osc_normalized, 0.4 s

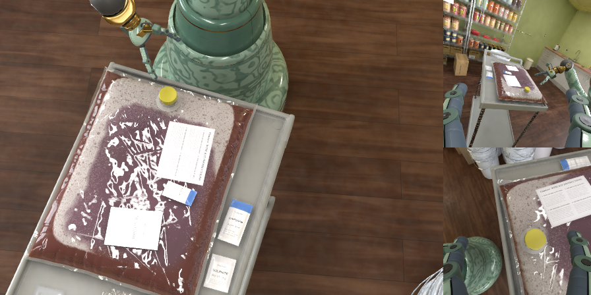R 194 -385 968, 62 16 -77, 24 -97 0, 83, tips 0 -50 96, 0 49 97. L 341 69 1147, 10 -99 -7, -94 -12 32, 83, tips 0 50 96, 0 -49 97. Camera 721 -816 2097, -25 29 -92, 76 65 0

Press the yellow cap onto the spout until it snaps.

done
